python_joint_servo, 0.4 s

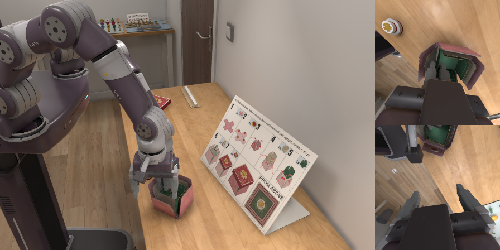R joints 17 27 29 93 0 32 -106, 437 -302 213, -1 0 -100, 100 -1 -1, 94. L joints -40 58 38 43 0 41 102, 439 -129 74, 0 0 -100, 88 -48 0, 13. Torso joints 827. Base. Camera 551 -922 835, -3 84 -55, 100 4 -1
right.servo_j([0.290, 0.474, 0.499, 1.624, 0.002, 0.551, -1.855])
right.gripper.move(0.094)
left.servo_j([-0.699, 1.019, 0.664, 0.746, -0.003, 0.713, 1.774])
left.gripper.move(0.013)
torso.move(0.827)
base.move(0.000, 0.000, 0.000)

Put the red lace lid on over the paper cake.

right.servo_j([0.290, 0.475, 0.499, 1.622, 0.002, 0.552, -1.855])
left.servo_j([-0.699, 0.864, 0.676, 0.834, -0.003, 0.769, 1.774])
